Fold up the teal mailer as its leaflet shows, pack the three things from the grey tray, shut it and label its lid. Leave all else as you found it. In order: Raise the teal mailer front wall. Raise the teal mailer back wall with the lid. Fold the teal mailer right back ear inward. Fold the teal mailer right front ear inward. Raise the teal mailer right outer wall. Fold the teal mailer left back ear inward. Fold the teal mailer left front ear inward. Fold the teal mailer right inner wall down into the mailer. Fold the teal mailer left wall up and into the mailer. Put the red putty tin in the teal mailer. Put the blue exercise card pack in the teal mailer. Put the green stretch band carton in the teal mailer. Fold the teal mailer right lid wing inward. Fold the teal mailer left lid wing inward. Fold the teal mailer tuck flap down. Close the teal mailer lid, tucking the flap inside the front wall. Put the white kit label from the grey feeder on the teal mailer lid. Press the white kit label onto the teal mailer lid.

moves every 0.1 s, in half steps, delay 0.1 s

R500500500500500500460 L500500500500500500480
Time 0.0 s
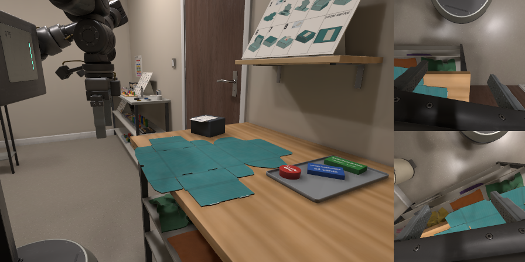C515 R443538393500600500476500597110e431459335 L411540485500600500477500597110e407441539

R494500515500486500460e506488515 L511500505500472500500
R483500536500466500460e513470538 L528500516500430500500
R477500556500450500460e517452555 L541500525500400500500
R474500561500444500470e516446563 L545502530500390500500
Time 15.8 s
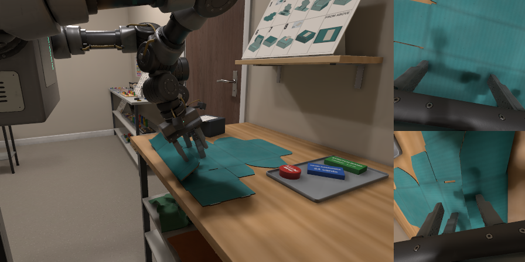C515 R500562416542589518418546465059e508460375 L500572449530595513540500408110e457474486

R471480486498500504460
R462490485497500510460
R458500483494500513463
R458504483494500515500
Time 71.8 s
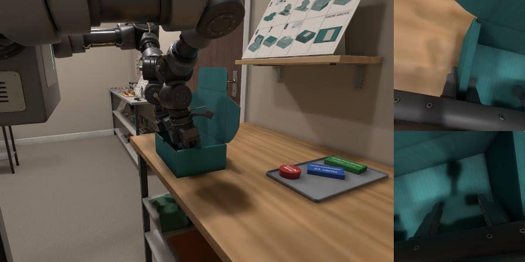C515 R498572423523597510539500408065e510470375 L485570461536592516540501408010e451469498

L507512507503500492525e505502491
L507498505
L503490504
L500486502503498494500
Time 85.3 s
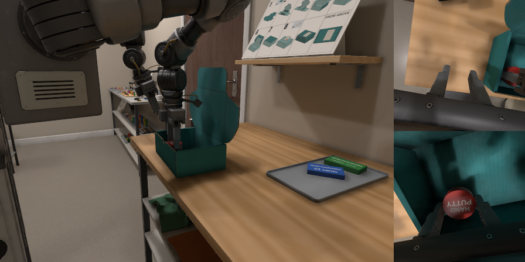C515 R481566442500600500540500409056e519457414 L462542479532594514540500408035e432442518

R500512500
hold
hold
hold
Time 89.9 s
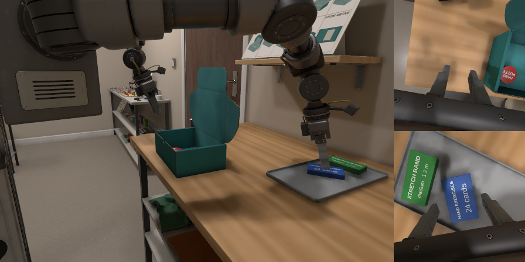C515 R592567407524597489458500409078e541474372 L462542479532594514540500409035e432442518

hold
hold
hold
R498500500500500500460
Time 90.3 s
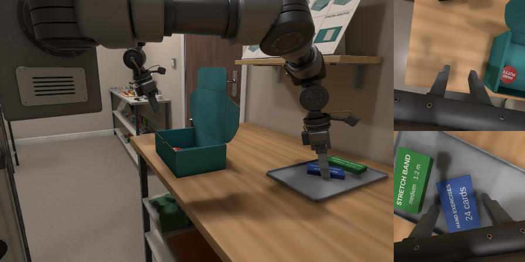C515 R593572407523597489457500410078e541478372 L462543479531594514540500409035e433442518

R500500500500500500460
R500500500500500500460
R500498500500500500460
R498498500500500500460
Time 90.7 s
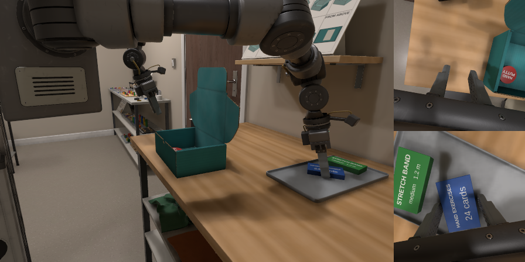C515 R593572407523597489457500410058e541478372 L462542479531594514540500408035e433442518

R500500500500500500490
R500494500500500500490
R500482500500500500490
R496460503
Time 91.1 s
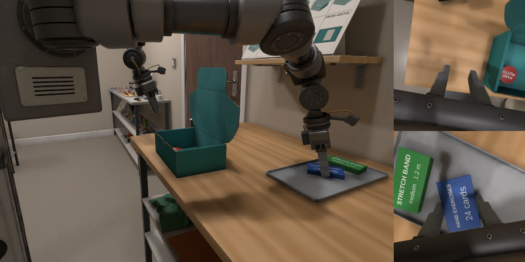C515 R593571407523597489457500410057e541478372 L462542479531594514540500408035e433442518

R489436509
R487438508
R492464503
hold
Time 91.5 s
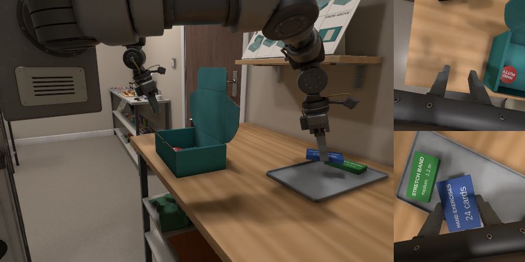C515 R591560408524597489457500410057e541471370 L462542479532594514540500408035e433442518

hold
hold
hold
hold
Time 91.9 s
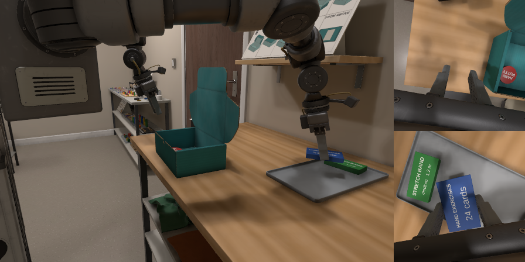C515 R591560408523597489457500410057e541470370 L462542479531594514540500408035e433442518

R475466473
R453436442
R440416428500502500500e496430399
R434416429500506500500e487424412
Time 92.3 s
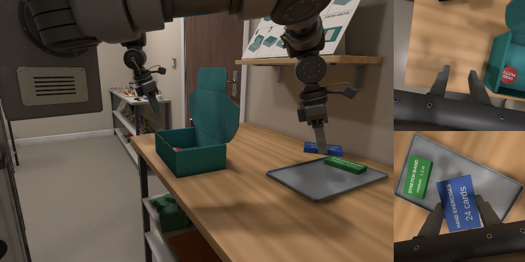C515 R585552401524596489457500410057e542465361 L462543479531594514540500408035e433442518

R427414437500510500500e477414425
R424416444500512502500e470412434
R419416452500514502500e466416447
R415416457498516502500e461416459
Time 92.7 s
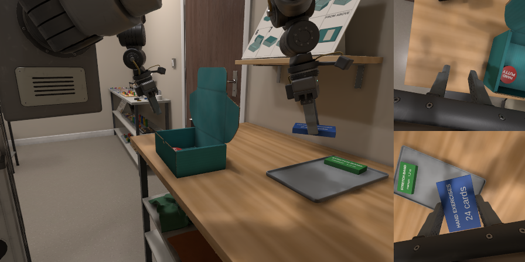C515 R571534389524596488451501413057e538449344 L462542479531594514540500409035e433442518

R409416467498520502500e455412474
R406418480500520502500e454418484
R400422496500522502500e450414500
R398428509498522502500e454422514
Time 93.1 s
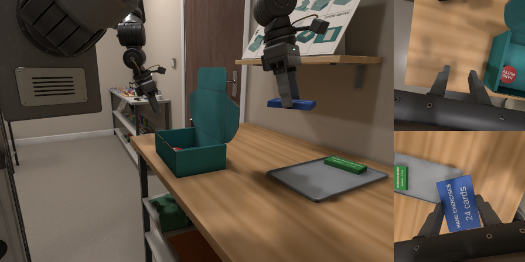C515 R549516383522597485439501421057e526427338 L462542479531594514540500409035e433442518

R396436523498524502500e458434531
R395444537500526502500e462442544
R395456549500526502500e464446560
R398466562500528502500e465452574
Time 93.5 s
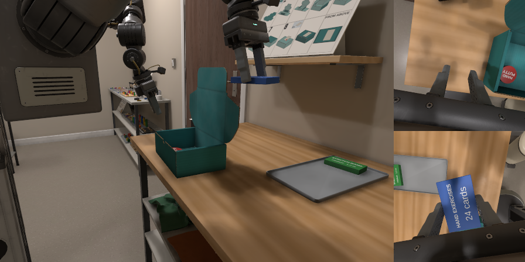C515 R529504390519596481426501433057e518415346 L462542479531594514540500408035e433442518

R400482572500528502500e469464589
R403496581500530502500e474478598
R407516583500532502500e481494606
R415536582500532502500e488510609
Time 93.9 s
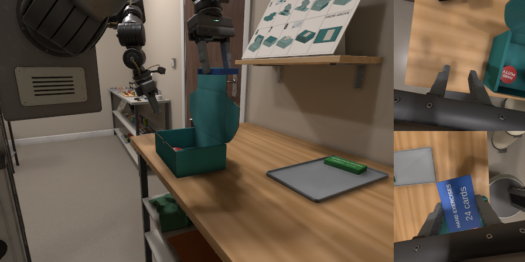C515 R511503404515596478415501447057e514409360 L462542479531594514540500409035e433442518

R426560575502524502500e498528613
R435582568502514502500e506544612
R451600554e517568607
R465610542e524584596
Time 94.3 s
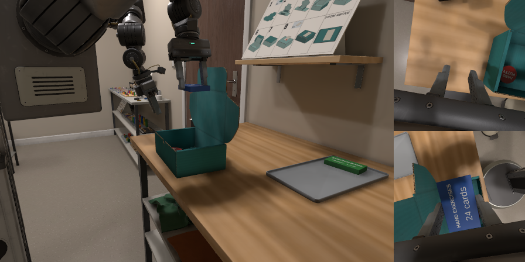C515 R496518419511596476408500460057e513418389 L462542479531594514540500409035e433442518

R474620529e526594586
R482622518e521596575
R489624509e518600565
R493622505e517600555
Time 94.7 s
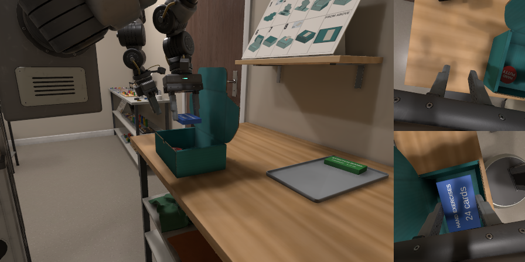C515 R492540423511596476408500460057e517432402 L462542479531594514540500408035e433442518

R498608502e515594542
R498592500e508580533
R498582500e507572525
R498576500e505568521
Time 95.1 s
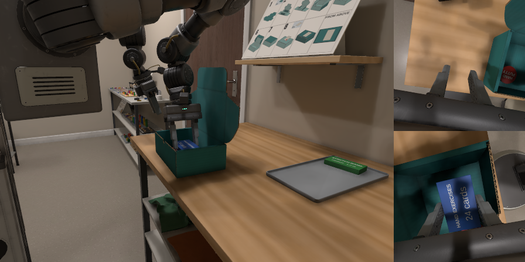C515 R492564424511596476408500460057e520455412 L462542479531594514540500408035e433442518

R500556500e502548514
R500532500500500500510
R500512500
hold
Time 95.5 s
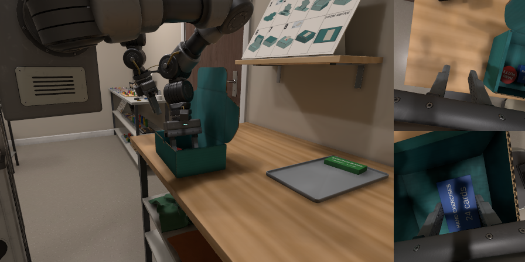C515 R492572424511596476408500460062e520462414 L462543479531594514540500408035e433442518

hold
hold
hold
R500474500
R500450500
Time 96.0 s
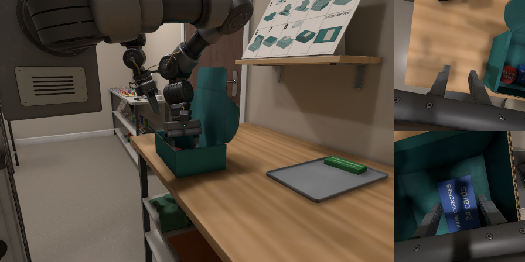C515 R492570424511597476408500460067e520461414 L462542479531594514540500408035e433442518

R500436500
R498432500
R500406498
R502376496e486390452
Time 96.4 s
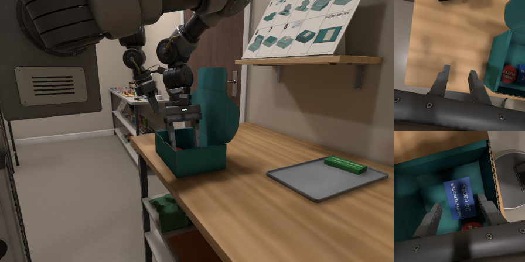C515 R492558424511597476408500460067e520452411 L462542479531594514540500408035e433442518

R505358489e482376433
R508354481e480380419
R516358468e482392403
R528370457498498500504e483406393
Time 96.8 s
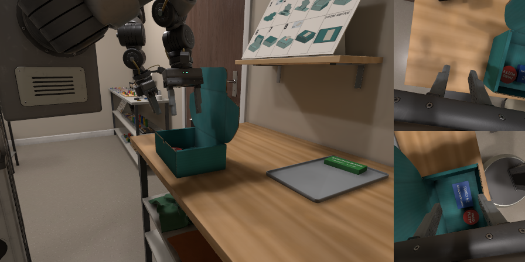C515 R494525420511597477408501460067e516424393 L462542479532594514540500408035e433442518

R539388442498486498500e484422389
R551408432499470496513e486438389
R560434425497450494500e479446393
R570454422495436491509e477456394
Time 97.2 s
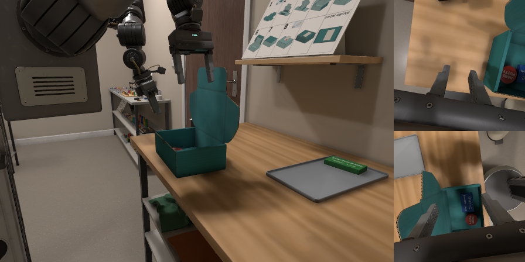C515 R504506407518596479418503442080e512410370 L462542479531594514540500408035e433442518

R585476420495430489500e496482389
R596494421495428489509e521516382
R612514427496428487500e541548378
R621528436496430487509e545566379
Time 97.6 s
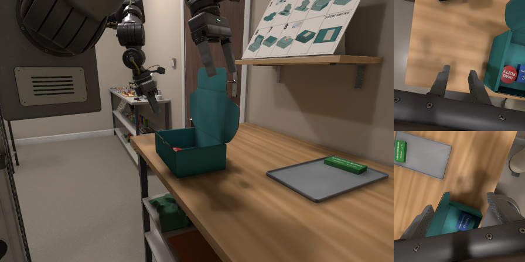C515 R522504392533594490456505410098e515412346 L462542479532594514540500408035e433442518

R627542451497432490500e547584383
R629552468497436490503e545598397
R629562486497442490500e542604419
R631570500497448490500e537600442
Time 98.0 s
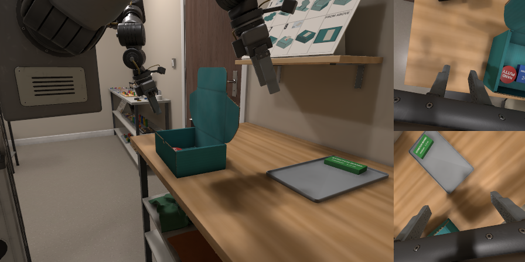C515 R548514384539592505501505400110e524431324 L462542479532594514540500408035e433442518

R627572516497452490500e539600465
R624574527497456490500e543610481
R618576537499460490500e542606505
R615578547499464492500e535582525
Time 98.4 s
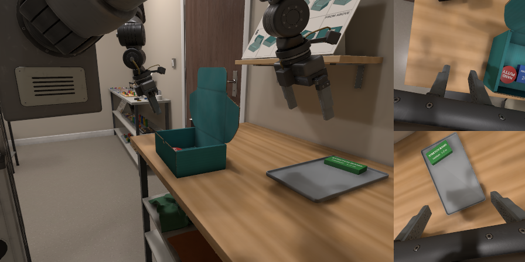C515 R573529390540590516533503406110e532451321 L462542479532594514540500409035e433442518

R610578556499466492500e532558548
R605578565499468492500e534560567
R602578571501476494500
R599580577500484496500
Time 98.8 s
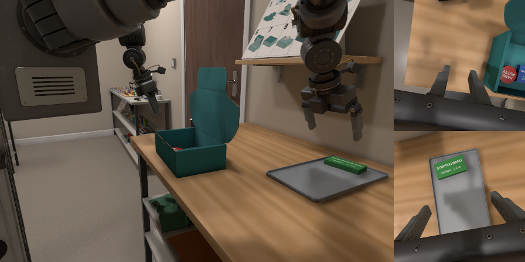C515 R595545402539589524553500415110e539463334 L462542479532594514540500409035e433442518

R595578580
R585572579500496498500
R552546553
R519518523
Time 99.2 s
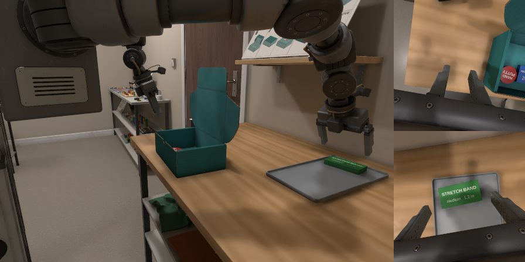C515 R611557416538589526556500417110e543472354 L462542479531594514540500409035e433442518

hold
hold
hold
hold
